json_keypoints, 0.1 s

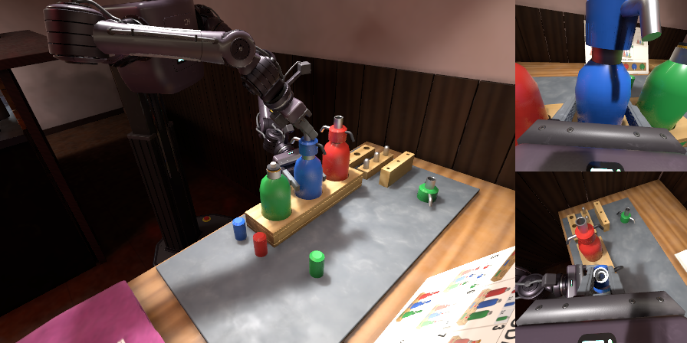R 599 -210 253, 44 42 -80, 69 -72 0, 24. L 603 -215 103, 71 -68 -21, -69 -72 0, 78. Base. Camera 744 -907 585, -34 78 -53, 93 35 -8
{"right": {"points": [547.0, -259.7, 348.4, 584.1, -193.8, 252.7, 614.4, -225.5, 252.7]}, "left": {"points": [518.3, -133.8, 127.8, 569.1, -250.4, 102.9, 636.9, -179.9, 102.9]}, "base": [0.0, 0.0, 0.000]}

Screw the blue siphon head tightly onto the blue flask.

{"right": {"points": [546.8, -260.5, 345.4, 575.0, -185.1, 249.7, 623.3, -235.7, 249.7]}, "left": {"points": [518.4, -133.8, 128.1, 574.8, -244.5, 102.6, 631.4, -185.4, 102.7]}}
